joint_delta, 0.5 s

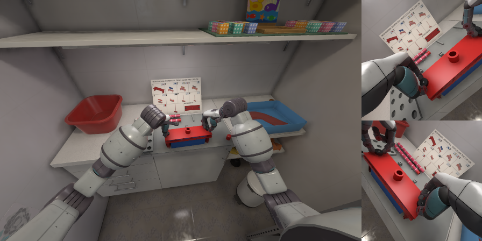R joints 27 27 -6 112 39 -89 -5, 637 -261 992, -1 0 -100, 91 42 -1, 19, tips 21 37 153, 30 78 155, 5 75 154. L joints 44 23 -45 114 20 -93 41, 630 10 995, 0 1 -100, -98 18 0, 10, tips 22 -37 153, 23 -80 154, 9 -54 88. Torso joints 564. Base. Head -8 42. Camera 116 -11 1551, 74 -10 -67, -14 -99 0

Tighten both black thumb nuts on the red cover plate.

R501501499500499498500485t501514496i499489497m500496498 L500500500500500500500490t491486498i509513498m500499501 B500500500
